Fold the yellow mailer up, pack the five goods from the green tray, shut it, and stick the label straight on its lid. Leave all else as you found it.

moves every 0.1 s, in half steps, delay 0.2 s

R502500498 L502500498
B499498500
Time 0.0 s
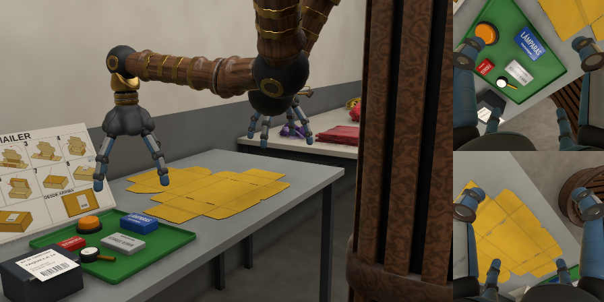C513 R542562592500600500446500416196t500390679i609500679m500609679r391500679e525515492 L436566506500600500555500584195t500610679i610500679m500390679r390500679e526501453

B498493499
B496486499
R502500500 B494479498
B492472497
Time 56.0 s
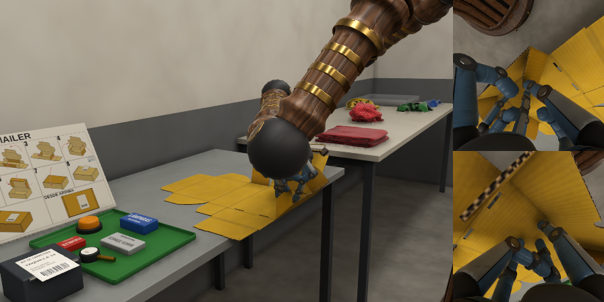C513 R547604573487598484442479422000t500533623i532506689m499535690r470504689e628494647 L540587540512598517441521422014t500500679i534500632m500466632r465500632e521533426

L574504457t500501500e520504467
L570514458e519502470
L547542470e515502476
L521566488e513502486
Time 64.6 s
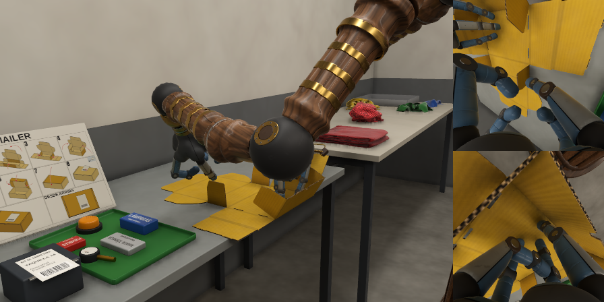C513 R547604573487598484441479422000t500533623i532506689m499535690r470504689e627493648 L487577537534582546521541411019t500508682i534500632m500469634r465500632e522532421

Lt500517505m500492506
Lt500523506m500494505
Lt500523504m500495505
Lt500523503m500496504
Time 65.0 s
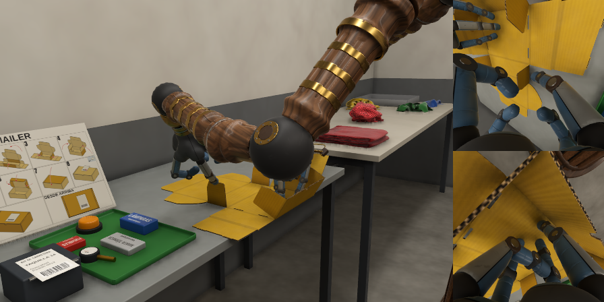C513 R547604573487598484441479422000t500533623i532506689m499535690r470504689e627493648 L487577537534582545521541411042t500524686i534500632m500462640r465500632e522532421

Lt500523501m500497504
Lt500524500m500497504
Lt500522499m500498504
Lt500523497m500498504
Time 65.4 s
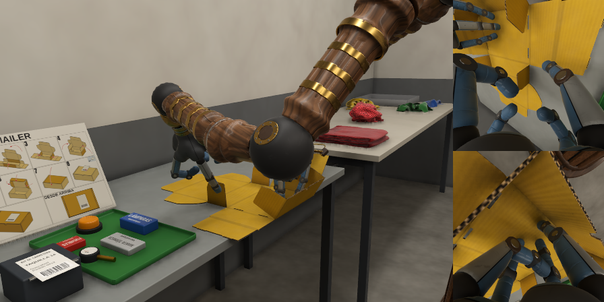C513 R547604573487598484441479422000t500533623i532506689m499535690r470504689e627493648 L487577537534582545520541411078t500554691i534500632m500456646r465500632e522532421

L502502498498498496500t500522496m500498504
L508508497492490485500t500521495m500498504
L514516496487480471500t500521494m500497504
L516518496482478466500t500521492m500497504
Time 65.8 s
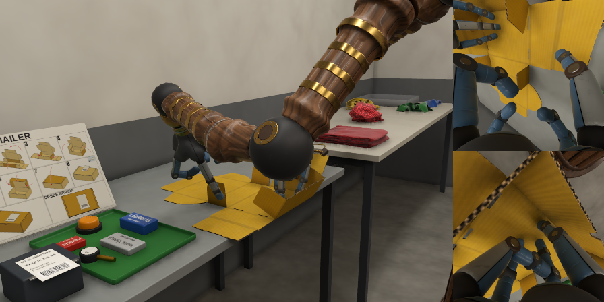C513 R547604573487598484441479422000t500533622i532506689m499535690r470504689e627493648 L487577537535582545521540411111t500584688i534500632m500453651r465500632e522532421

L512516497482478464500t500522491m500497504e486496520
L510516499482478464500t500522490m500497503e486496520
L508514501482476466500t500521488m500497503e490500521
L508514503482476466500t500516490m500497503
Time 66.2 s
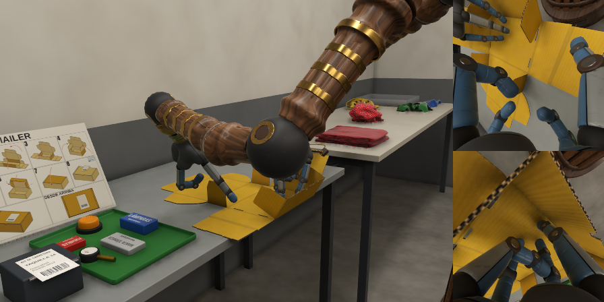C513 R547604573487598484441479422000t500533623i532506689m499535690r470504689e627493648 L490580536548577542544520412143t500612679i534500632m500450657r465500632e520533425

L504514504482478466500t500512491m500497503
L503512506482478466500t500513489m500497503
L501512508482478466500t500511491m500497503
R505522495502500504500 L497514510482478466500t500512489m500496503
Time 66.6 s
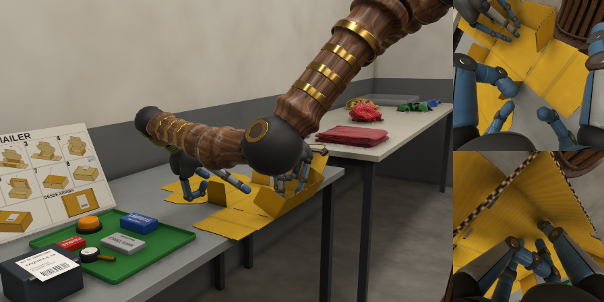C513 R547604573487598484441479422000t500533623i532506689m499535690r470504689e627493648 L492583537560568541561494421170t500636666i534500632m500446661r465500632e519533430

R507522495507500507500 L495514513482476466500t500507494m500496503
R505522495509500509500t500501499 L496514515482476466500t500502497m500496503e489496525
R504520496509500511500 L498516518484478468500t500500499m500497503e489496525
R504522498509500511500 L500524516490486479500t500499500m500496503
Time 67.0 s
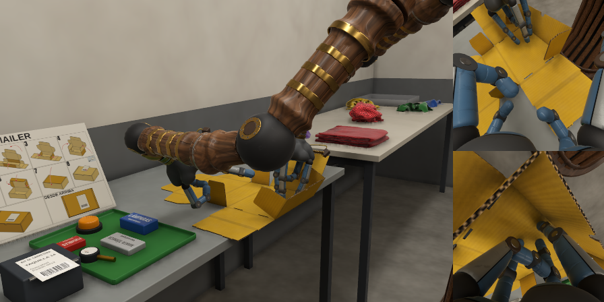C513 R548604572484598485442479421000t500533623i530507689m499535690r468504690e629494648 L492585539570556544568465436188t500650654i534500632m500442664r465500632e517533437

R504522498509500511500t500501500 L506534513495492491500t500502498m500496503
R504522498509500511500t500501499 L507538511m500496503
R502520498509500511500 L509536511t500504497m500496502
R500520500507502507500 L516522520m500496502
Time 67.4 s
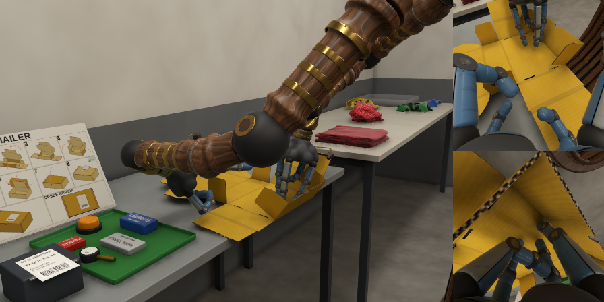C513 R549604572477597491444479420000t500533623i529507688m499536690r468504690e632496648 L492590543574547547567447448191t500648655i534500632m500437668r465500632e515532442

R498520500504502504500 L526508531m500496502
L528502535t500498502m500496502
L528500535m500496502
L528502535t500499501m500496502e504504514
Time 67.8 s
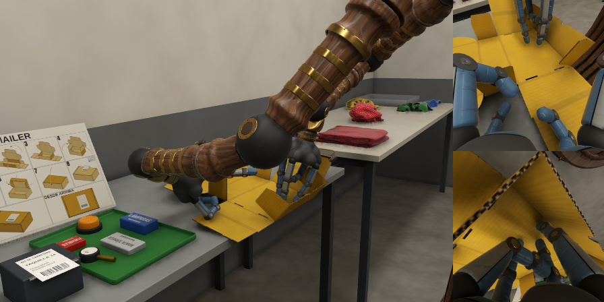C513 R549604571472596494445479419000t500534623i529507688m499536690r467504690e634499647 L496595548574548548567447448195t500652652i534500632m500432671r465500632e517534446

L526502533500500500500m500496502e501500512
R496520502495500493500 L516500520m502497502
R495520505490500485500 L511500507m503499502
R494512503493500489500 Lm508503503
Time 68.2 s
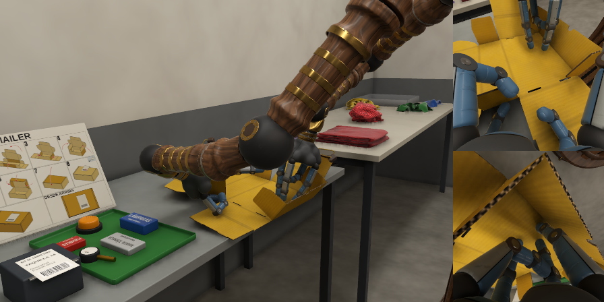C513 R549604572472596495445479419000t500534623i526507687m499536690r466502690e633498647 L501595555573548548568447449195t500650654i534500632m498425673r465500632e518535448

R498504500497500494500 Lm510505503
R490490497501500492500 Lm510505503
R475476497503502488500t500500501e443472493 L504498500m509505503
R459476497502502484500t500500499 Lm503500502
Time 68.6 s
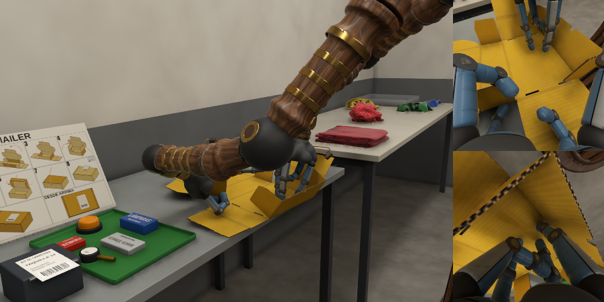C513 R548604572479597490443479420000t500534622i529507688m499536690r469501690e630495648 L502595556573548548568447450195t500650654i534500632m500418676r465500632e519536448

R451488498504500483500 Lm498494501
R468498498 Lm492487499
Rt500501499 Lm490486498
Lm490486497
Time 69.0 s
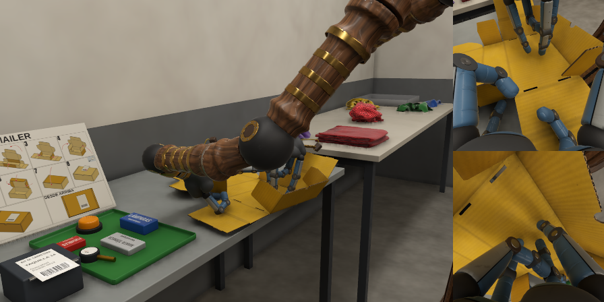C513 R540600572489599493441488420000t500533623i532505689m499536690r469503690e616490644 L502595557574548548567447449195t500650654i534500632m505420679r465500632e518536449

R502500500 Lm495487497
Rt500501500 Lm502494500
Lm508498501
R490506499502500496500t500501499 L502500500m510503503
